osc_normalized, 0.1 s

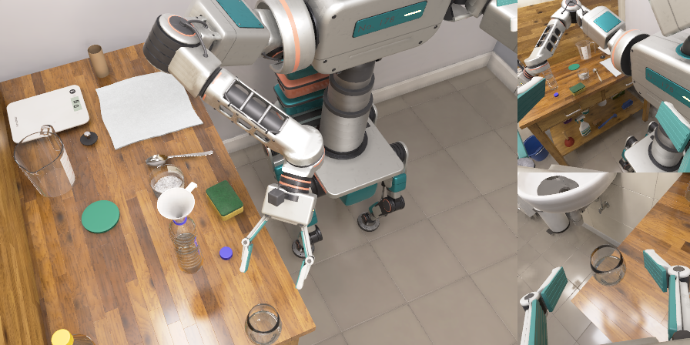R 614 -543 1033, 58 -51 -63, -67 -75 0, 106. L 400 71 1340, -45 -84 -31, -78 54 -32, 144. Camera 1025 -745 2018, -54 23 -81, 40 92 -1

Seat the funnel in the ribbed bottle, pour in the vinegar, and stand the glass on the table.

[0.016, -0.019, -0.056, 0.000, 0.000, 0.000, -0.48, 0.000, 0.000, 0.000, 0.000, 0.000, 0.000, -1.00]
